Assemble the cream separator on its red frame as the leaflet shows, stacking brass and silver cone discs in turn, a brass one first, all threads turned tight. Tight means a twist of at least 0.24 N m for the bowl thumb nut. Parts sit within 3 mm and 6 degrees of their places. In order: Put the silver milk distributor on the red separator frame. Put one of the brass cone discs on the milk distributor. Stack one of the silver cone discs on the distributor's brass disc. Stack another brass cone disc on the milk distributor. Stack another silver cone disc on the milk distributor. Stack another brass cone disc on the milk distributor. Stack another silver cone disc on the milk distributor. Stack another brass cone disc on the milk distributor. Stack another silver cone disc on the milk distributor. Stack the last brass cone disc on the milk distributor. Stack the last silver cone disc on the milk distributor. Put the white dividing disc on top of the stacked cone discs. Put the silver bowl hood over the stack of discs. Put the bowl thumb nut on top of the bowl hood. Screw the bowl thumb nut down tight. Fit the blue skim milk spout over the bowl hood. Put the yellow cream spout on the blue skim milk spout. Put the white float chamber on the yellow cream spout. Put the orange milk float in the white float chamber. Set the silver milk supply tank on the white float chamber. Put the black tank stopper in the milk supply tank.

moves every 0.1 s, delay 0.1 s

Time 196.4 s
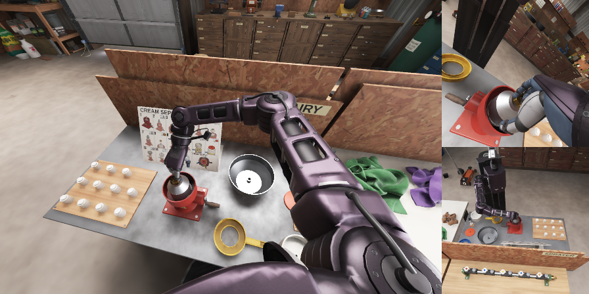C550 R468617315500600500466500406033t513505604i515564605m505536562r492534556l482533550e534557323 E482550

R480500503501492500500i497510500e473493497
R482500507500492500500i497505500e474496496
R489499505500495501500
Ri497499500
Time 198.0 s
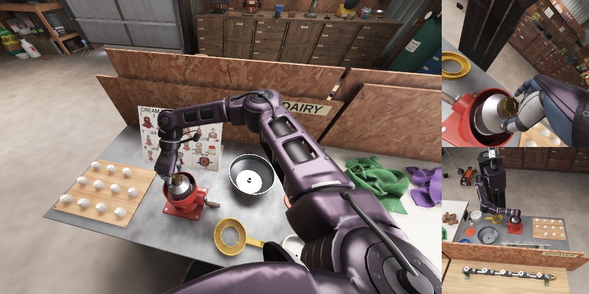C550 R462616310499600500475500403032t513508604i512570605m505536562r492534556l482533550e528556323 E482550

R499500499500510500500t500510499i501490499m500500499r500500499l500500499
R499500499500508500500t500503500i500498500m500500501r500501500l501500500
Rt501511499i501489499m500500499r500500499l500500499
Rt500497501i500504501m500500501r500500501l500500501
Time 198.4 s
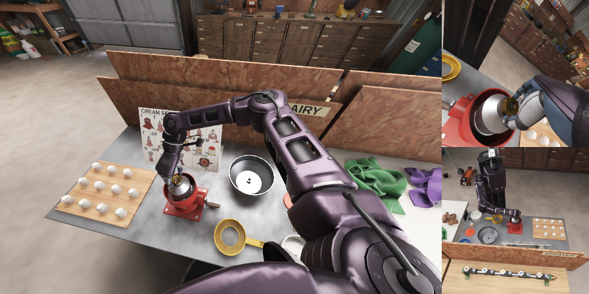C550 R462618310500600500460500408022t513515604i513563605m505536562r492534555l482533549e531556323 E482550

hold
Rt500508501i500491501
Rt500512500i500487500
Rt500513499i500489499
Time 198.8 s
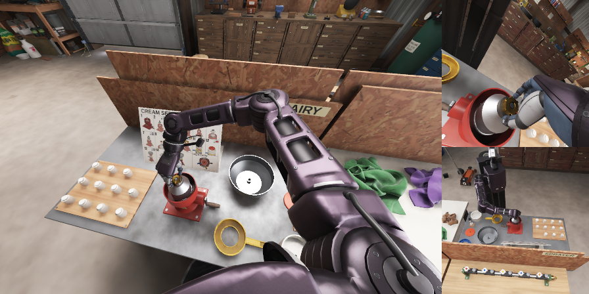C550 R462618310499600500460500409023t513514605i513564606m505536563r492534556l482533550e531556323 E482550

Rt500502499i500494498
Rt501515496i503481494m500500498r500500498l500500499
Rt503528489i506469487m500500497l501500498
Rt504537483i508462480r500500497
Rm500500497l501500498
Rm500500497r500500498l501500498
